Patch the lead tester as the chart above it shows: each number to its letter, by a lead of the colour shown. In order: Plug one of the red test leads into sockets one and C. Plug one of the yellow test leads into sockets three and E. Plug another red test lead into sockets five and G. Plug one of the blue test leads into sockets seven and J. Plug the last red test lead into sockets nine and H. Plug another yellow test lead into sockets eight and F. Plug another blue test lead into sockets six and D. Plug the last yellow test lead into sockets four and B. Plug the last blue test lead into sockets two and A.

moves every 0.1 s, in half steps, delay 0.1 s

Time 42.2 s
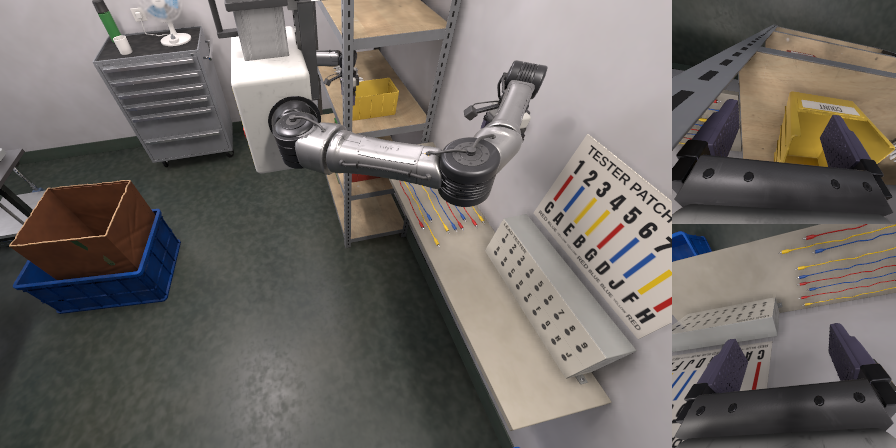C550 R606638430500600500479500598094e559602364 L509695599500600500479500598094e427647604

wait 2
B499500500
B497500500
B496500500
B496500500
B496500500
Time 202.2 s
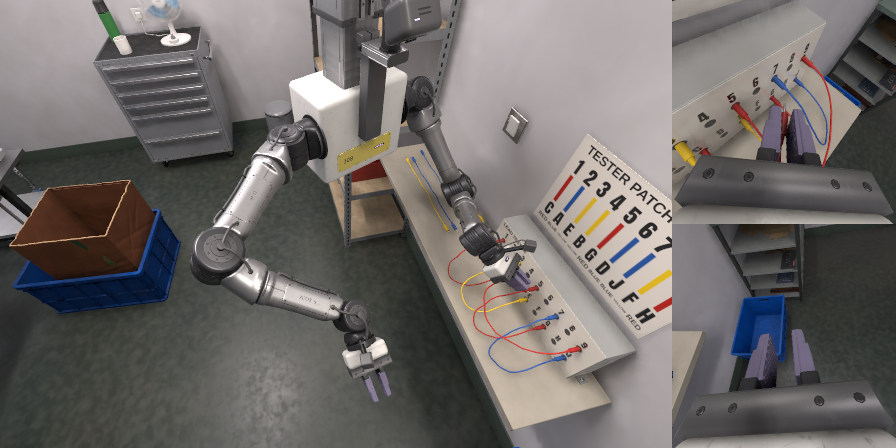C550 R517698288533547418407500463021e434637342 L625702357569547445437500422011e606708458

L556500548500490500500 B498492475
L555498544500490500500 B497492475
L554500548500490500500 B497492475
L554502550500490500500 B497492475
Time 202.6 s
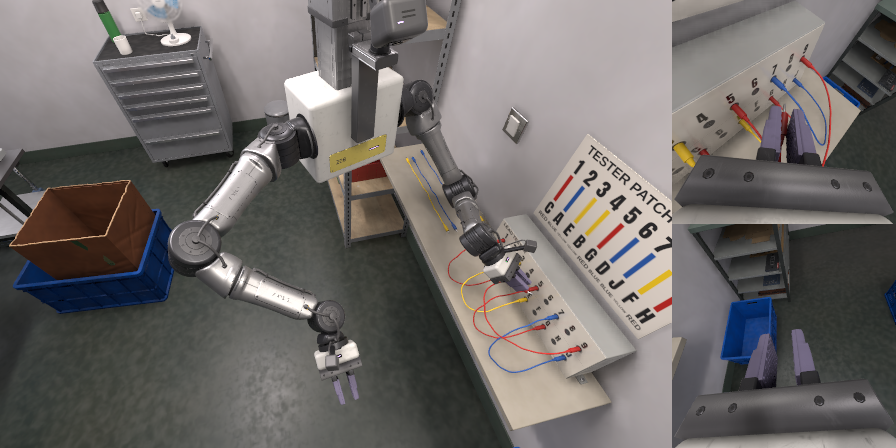C550 R499698287527547416405500470021e421637347 L625702357568547444437500422011e607709458

L556500548500490500500 B498492475
L556500548500490500500e521502540 B498492475
L556500548500490500500 B498492475
L554500552500490500500 B498492475
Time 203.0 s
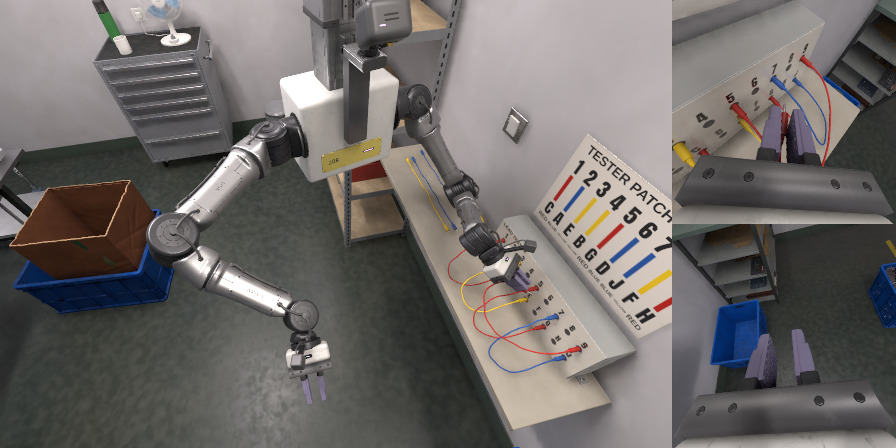C550 R482698287520547414403500478021e408637353 L625702356568547444437500423011e608709458

L554500548500490500500 B498492475
L554500550500488500500 B499492475
L554500548500488500500 B499492475
L554500548502490500500 B498493475
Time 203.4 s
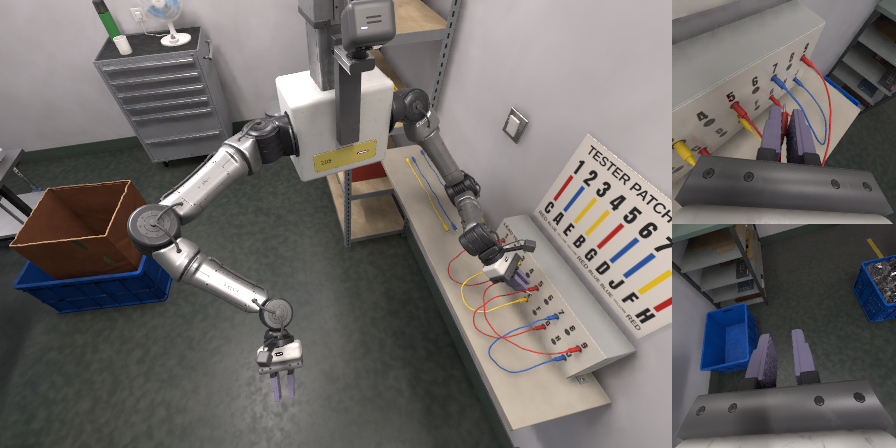C550 R464698288513547413401500485021e395637360 L625702357569547444437500422011e609708458

L552500550500490500500 B499493475
L552500550500490500500e519494546 B500492476
L552498546500492500500e519494546 B499492476
L550500549500490500500 B499492476
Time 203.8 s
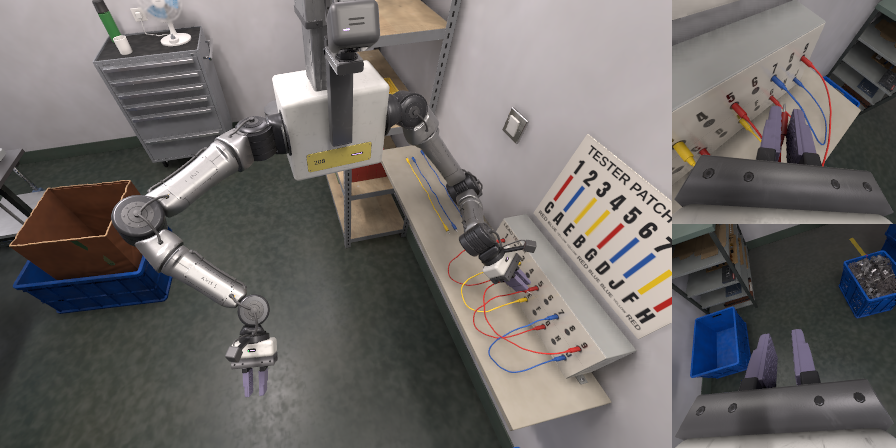C550 R447698290507547412400500492021e384637367 L625702356568547444437500422011e611706458

L550502551500490500500 B500492477
L552498546500490500500 B500493477
L549500545500490500500 B500493477
L548500547502492500500 B500493477
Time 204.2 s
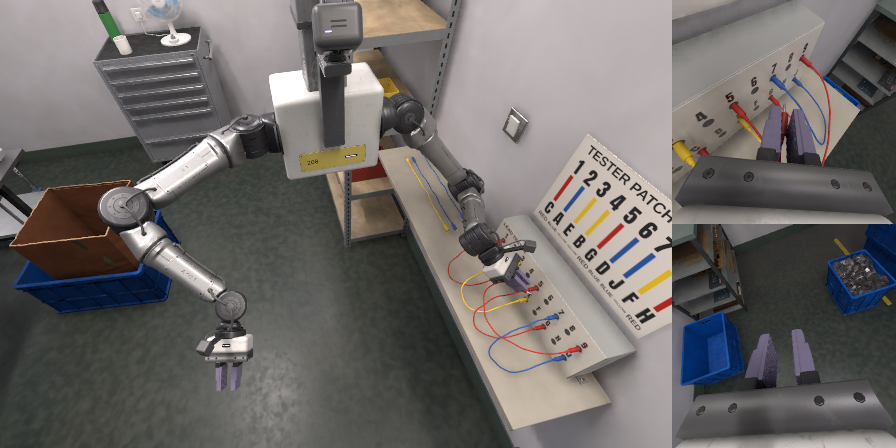C550 R431698293500547412400500500021e374637374 L625702356569547444437500422011e612704459

L546500547500492500500 B500493478
L548500547500490500500 B500493478
L545500545500490500500 B500493479
L543500543500492500500 B500494480
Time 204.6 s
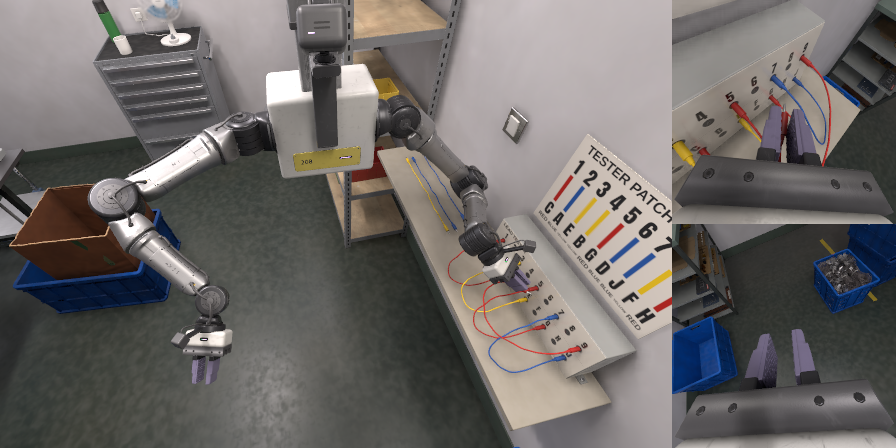C550 R416698297494547412400500507021e364637382 L625702356569547444437500422011e614700459

L543500541500492500500e515486543 B501494480
L543500541500492500500 B501494480
L539500540500492500500 B500494480
L537502542502492500500 B501494481
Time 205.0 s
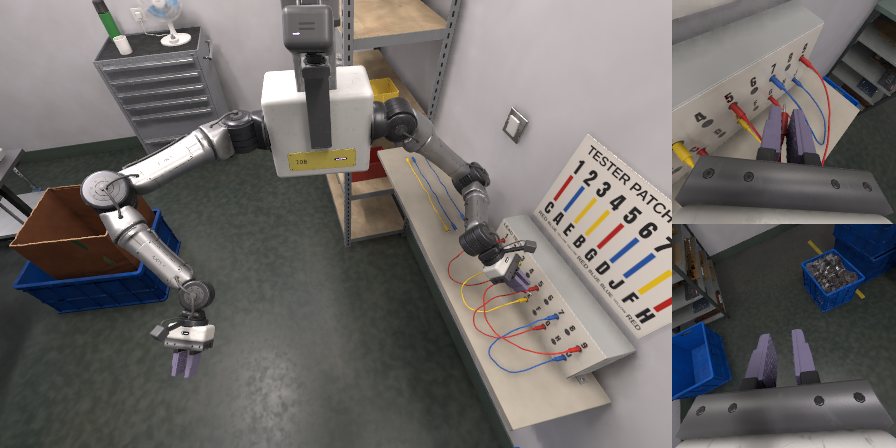C550 R403698300489547412401500513021e356637389 L625702356568547444437500422011e614696460

L539500540500494500500 B501495482
L538496534500494498500 B500495483
L535500538500492500500 B501495483
L532502537500492500500 B501495484
